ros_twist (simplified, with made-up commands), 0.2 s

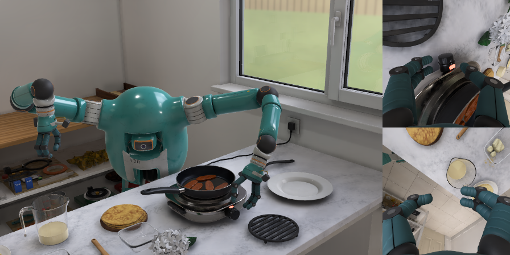R 534 -291 1080, 0 0 -100, 98 -20 0, 48, tips 0 -33 129, 12 32 131, -12 32 131. L 526 376 856, 35 -46 -82, 30 -77 56, 53, tips 0 36 145, 12 -34 147, -12 -34 147. Base. Camera 2012 161 1662, -95 3 -32, 4 100 -3

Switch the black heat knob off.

right_twist: {linear: {x: 0.000, y: 0.000, z: 0.000}, angular: {x: 0.00, y: 0.00, z: 0.00}}
right_gripper: {position: 0.048}
right_thumb: {thumb_x: 0.000, thumb_y: 0.000, thumb_z: 0.000}
right_index: {index_x: 0.000, index_y: 0.000, index_z: 0.000}
right_middle: {middle_x: 0.000, middle_y: 0.000, middle_z: 0.000}
left_twist: {linear: {x: 0.009, y: -0.016, z: -0.023}, angular: {x: 0.00, y: 0.00, z: 0.00}}
left_gripper: {position: 0.053}
left_thumb: {thumb_x: 0.000, thumb_y: 0.000, thumb_z: 0.000}
left_index: {index_x: 0.000, index_y: 0.000, index_z: 0.000}
left_middle: {middle_x: 0.000, middle_y: 0.000, middle_z: 0.000}
cmd_vel: {linear: {x: 0.000, y: 0.000}, angular: {z: 0.00}}
